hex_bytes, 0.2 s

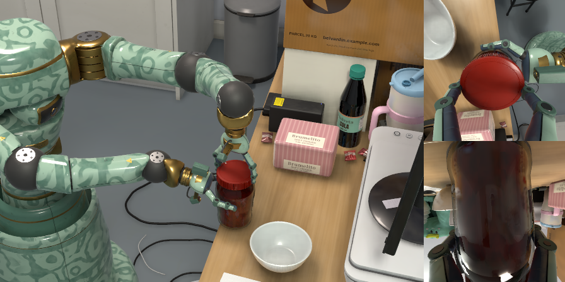R 49 942 1039, 94 19 -27, 28 0 96, 69, tips 0 -40 96, 0 39 97. L 42 890 1043, 1 100 0, -88 1 48, 64, tips 0 35 97, 0 -40 98. Camera 1762, 0 61 79, 100 0 0

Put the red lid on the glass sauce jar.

8008008008008008005A58008008008008008007F080880F7F0805CE4694800800800800800800
